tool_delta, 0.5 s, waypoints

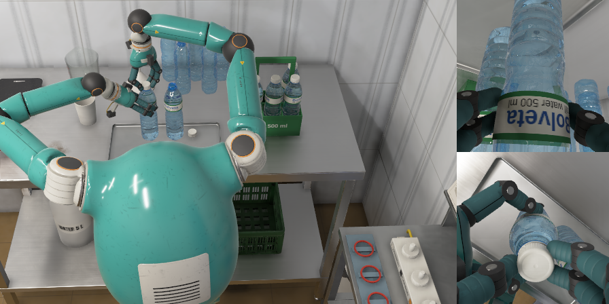R -236 1150 1439, -1 100 0, 72 0 69, 20, tips 0 -19 144, 12 20 146, -12 18 145. L -238 1234 1439, 58 69 43, -61 2 80, 48, tips 0 33 145, 12 -32 145, -12 -32 146. Base. Camera 1384, 2 71 70, 100 -3 0

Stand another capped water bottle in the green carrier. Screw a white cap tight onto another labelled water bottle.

R501497499500500618485t500537477i500469485m500472487 L500500500500500500485t500458481i500534487m500532489 B500500500
